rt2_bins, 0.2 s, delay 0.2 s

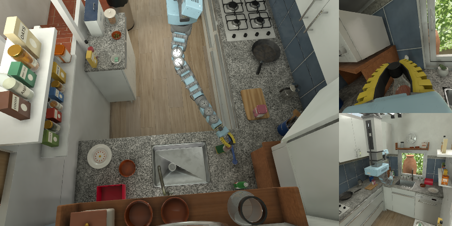R 959 290 314, 88 48 0, 48 -88 -1, 19. Base. Camera 1234 -140 1806, -35 0 -94, 7 100 -2

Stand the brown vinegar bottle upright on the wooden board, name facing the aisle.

0 105 143 120 128 127 163 255 128 128 128
